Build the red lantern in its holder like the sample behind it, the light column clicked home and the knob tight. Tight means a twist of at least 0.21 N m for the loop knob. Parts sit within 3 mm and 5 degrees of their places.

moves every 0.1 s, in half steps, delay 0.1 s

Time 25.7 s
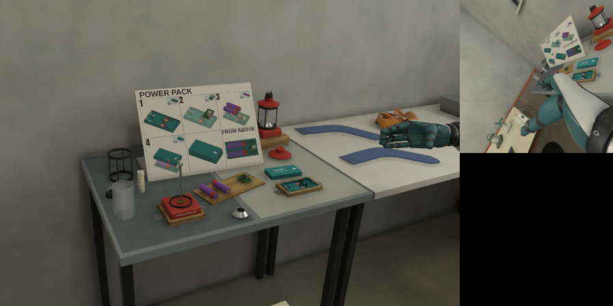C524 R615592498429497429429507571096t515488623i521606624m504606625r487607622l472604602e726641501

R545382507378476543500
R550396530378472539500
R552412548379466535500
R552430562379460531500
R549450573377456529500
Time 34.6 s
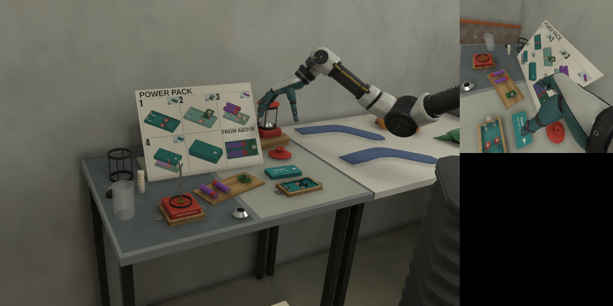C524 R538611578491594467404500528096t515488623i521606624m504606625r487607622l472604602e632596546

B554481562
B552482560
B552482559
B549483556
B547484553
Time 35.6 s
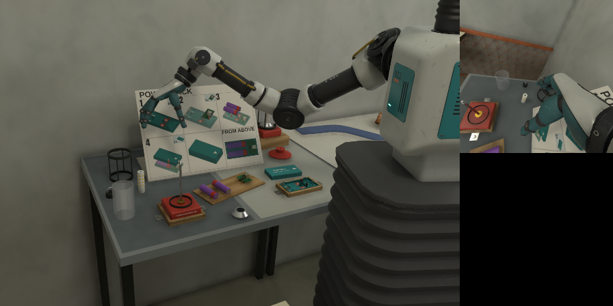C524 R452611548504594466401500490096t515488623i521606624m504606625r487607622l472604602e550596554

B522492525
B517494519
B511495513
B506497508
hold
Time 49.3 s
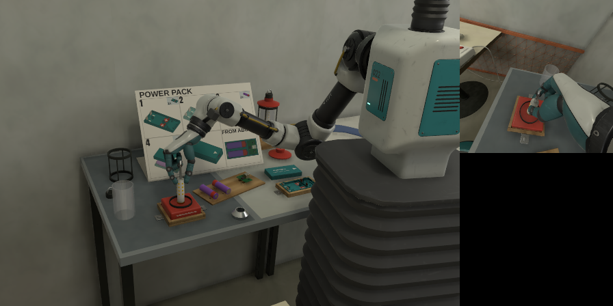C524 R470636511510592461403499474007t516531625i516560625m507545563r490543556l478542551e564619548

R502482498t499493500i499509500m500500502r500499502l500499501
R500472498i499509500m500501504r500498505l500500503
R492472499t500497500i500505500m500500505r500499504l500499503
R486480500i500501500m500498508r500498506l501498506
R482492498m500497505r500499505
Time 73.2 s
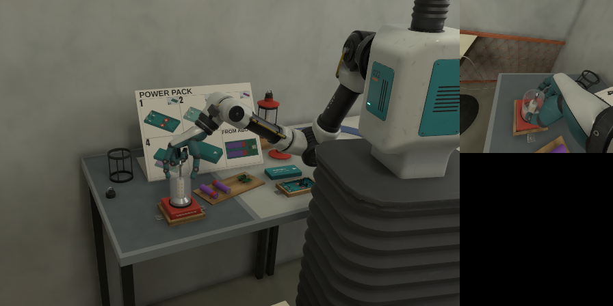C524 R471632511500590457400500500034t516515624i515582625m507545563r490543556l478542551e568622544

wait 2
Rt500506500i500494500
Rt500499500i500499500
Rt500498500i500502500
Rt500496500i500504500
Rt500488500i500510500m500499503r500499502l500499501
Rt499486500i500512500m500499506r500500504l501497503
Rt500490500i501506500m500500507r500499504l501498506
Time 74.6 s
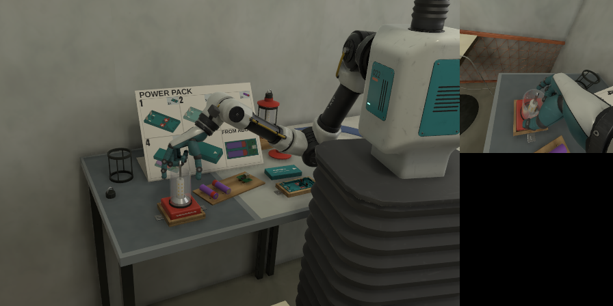C524 R471633511500591458400500500054t515500625i515593625m507544573r490540564l478540556e568622543

Rl500500502
R502492498t500493500i500507500
R502468498
R500438498i500506500l501500501
R498414498
R493404505504504500500l501499501
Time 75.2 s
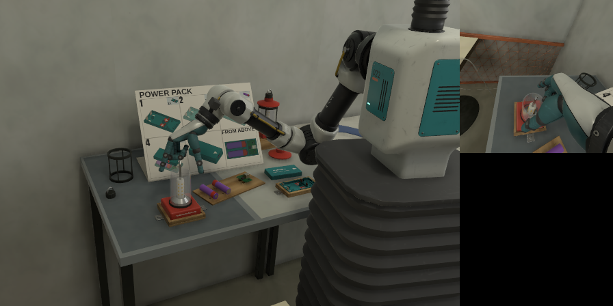C524 R471625511500591457400500501064t515493625i515601625m507544574r490540566l478540559e566621545

R471420528510512499500
R444448555514520498500
R422482576516522498500
R415504581514520498500
R413518581512516499500
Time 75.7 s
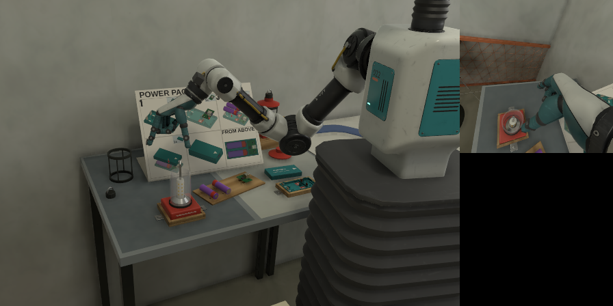C524 R459613522496594466401501513063t515493625i515599626m507544574r490540566l479539560e552614547

R413522581512514499500
R413526579512512499500
R413526579512512501500
R413530579512512501500
R414530577512512499500
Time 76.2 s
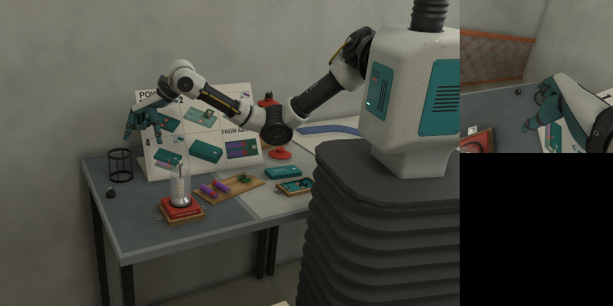C524 R438619542495597474403501523063t515493625i515599626m507544574r490540566l479539560e539606546

R420532572512510499500
R423530568512510499500
R438532556512510499500
R452530540512512499500
R472524521510508499500
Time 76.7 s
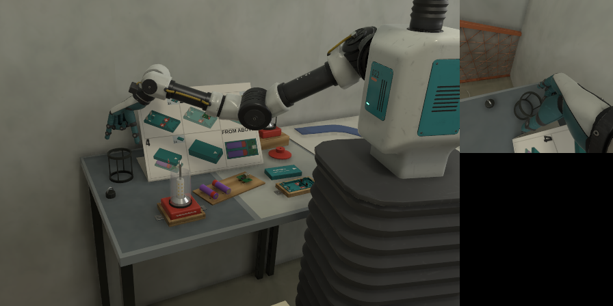C524 R419627559496598483405502532063t515493625i515599626m507544574r490540566l479539560e523592540

R489510507508504501500
hold
hold
hold
hold
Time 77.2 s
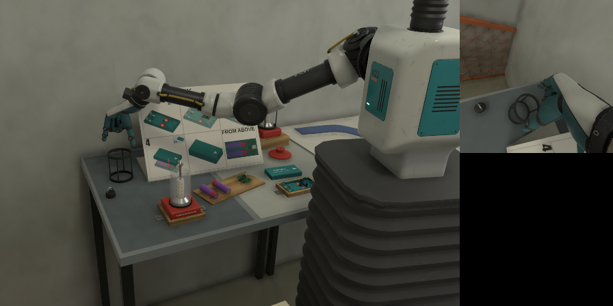C524 R416630561495599487406500534063t515493625i515599626m507544574r490540566l479539560e519588537

R504520498
R504542498
R504554498
R504544498
R504530498
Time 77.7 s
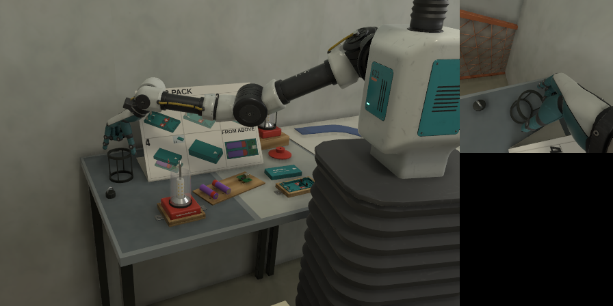C524 R416638561496599487406500534063t515493625i515599626m507544574r490540566l479539560e519588536

R504520498
R504508500
hold
R504496498
hold
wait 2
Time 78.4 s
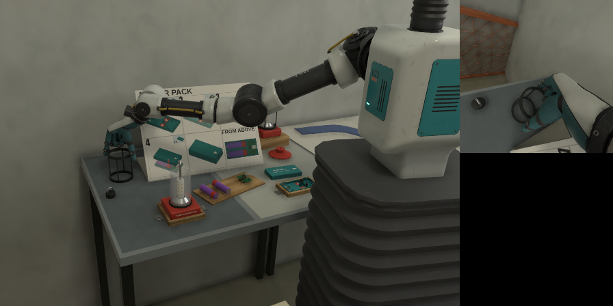C524 R416642561495599487406500534063t515493625i515599626m507544574r490540566l479539560e518588535

hold
R504494498
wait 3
Rt500504500i500498500
Ri500498500
hold
Rt500503500
Rt500504500i500504498
Ri500508498
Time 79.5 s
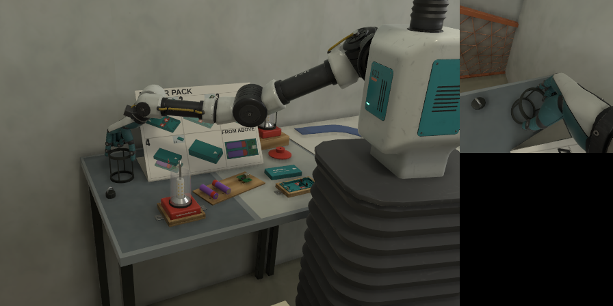C524 R416642561495599487406500534056t515498625i515593627m507544574r490540566l479539560e518588535

Rt500502500i500505499l500500499
Rt500504501i500498501m500500498r500500498l500501498
Rt500511501i500491502m500500497r500500497l501500497
Rm500500497r500500497l501500497
Rt500497499i500506498m500500502r500500502l500500501
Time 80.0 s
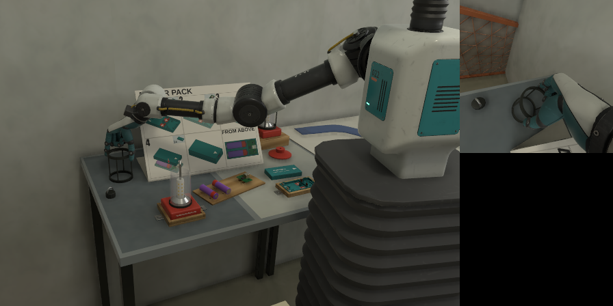C524 R416642561495599487406500534051t515503625i515594627m507544572r490540564l479539558e518588535

Rt500501500i500501500m500500502r500500502
Rt500505500i500495501m500500499r500501499l500501500
Rt500511500i500490501m500500497r500500497l501500497
Ri500491501m500500497r500500497l501500497
Rm500500497r500500497l501500498
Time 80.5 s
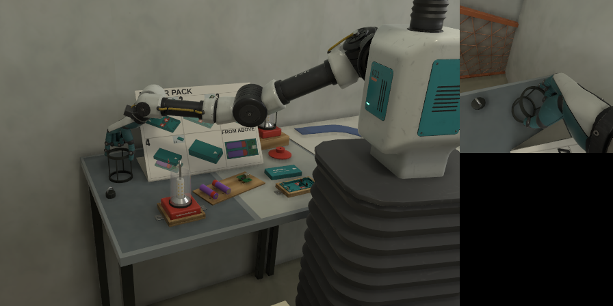C524 R416642561495599487406500534049t515505625i515593627m507544571r490540563l479540557e518588535

Rt500510500i500493500m500500497r500500497l500500498
Ri500492500m500500497l500500498
Rm500500497r500500497l500500498
Rt501511500i501492501m500500497l500501498
hold
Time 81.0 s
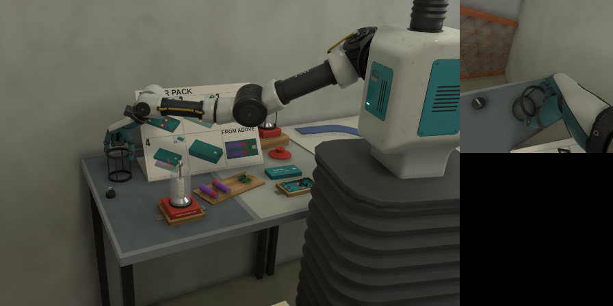C524 R416642561495599487406500534046t515506625i515591626m507544566r490540559l479540554e518588535

R504490498m500501497r500501498l500501498
R506468497i500491500
R507442491500502500500
R510420467500504500500r499501499l500501499
R513414438500506500500
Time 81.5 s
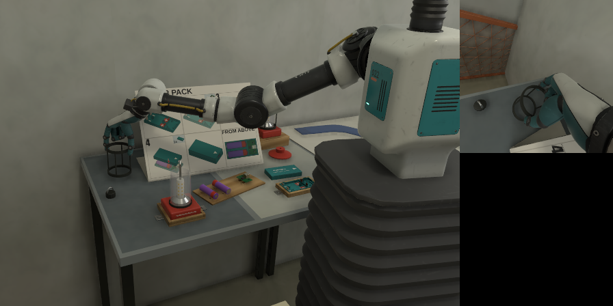C524 R417636560495599487406500535046t515507625i515591626m507545563r490541557l478541551e519590536

R518416411
R520424397500504500500r500502499
R521430389500504498500
R519434387500506498500
R519436389
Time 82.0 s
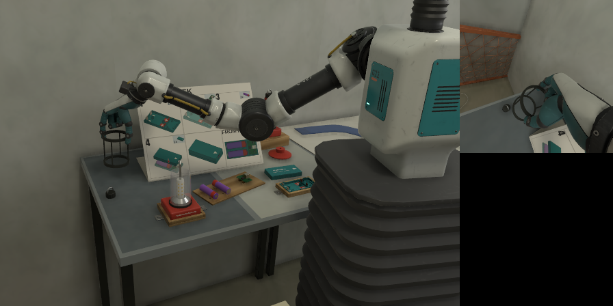C524 R421618539495599488408500539046t515507625i515591626m507545563r490543556l478542551e522596528

R519436387500504500500
R521438387500504500500
R519436387500504500500
R519436389500504498500
R517438393500504498500
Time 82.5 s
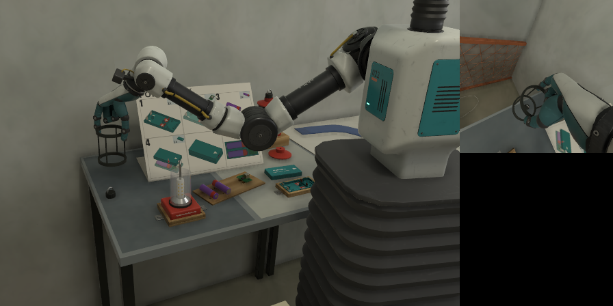C524 R425603512494599488410499543046t515507625i515591626m507545563r490543555l478542551e521595508

R516448412500506500500
R512458432500506500500
R508476463
hold
R504496498
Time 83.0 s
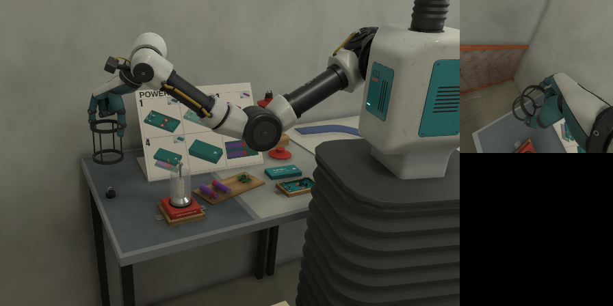C524 R428594495494599488411500546046t515507625i515591626m507545563r490543555l478542551e520589493

hold
hold
B497502498
B487507490
B474515479
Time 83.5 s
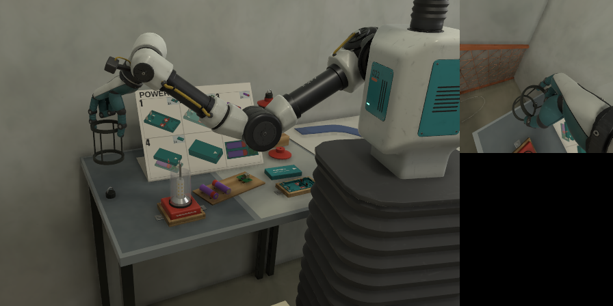C524 R428594496494599488411500547046t515507625i515591626m507545563r490543555l478542551e521589493

B461522470
B453527464
B449530460
B451529461
R492502499 B458524467
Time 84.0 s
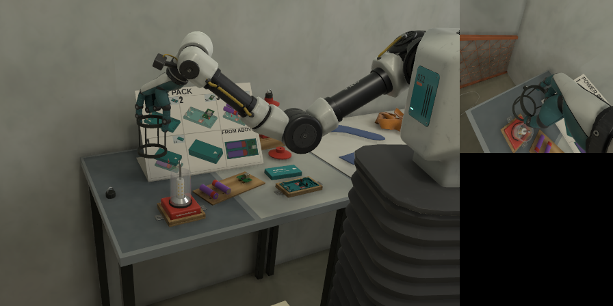C524 R458593506492599489418500557046t515507625i515591626m507545563r490543555l478542551e545589492

B469518475
B483510486
hold
hold
Rt499510499
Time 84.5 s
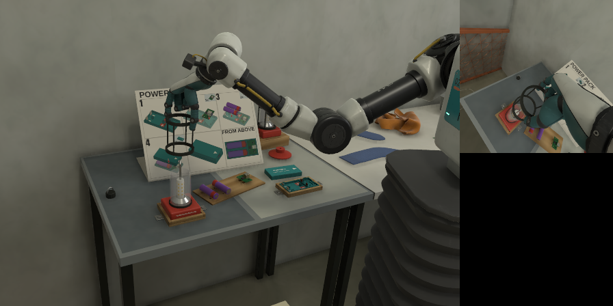C524 R471594511492599489421500562046t515507625i515591626m507545563r490543555l478542551e561589492

hold
hold
hold
hold
hold
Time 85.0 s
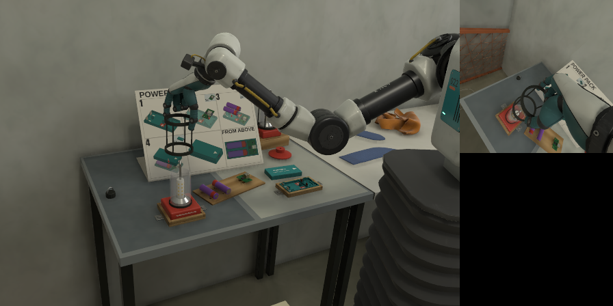C524 R471594511492599489421500562046t514507624i515591626m507545563r490543555l478542551e561589491

hold
hold
Rt501510500i500491501
R505502495
R505518493498498496500
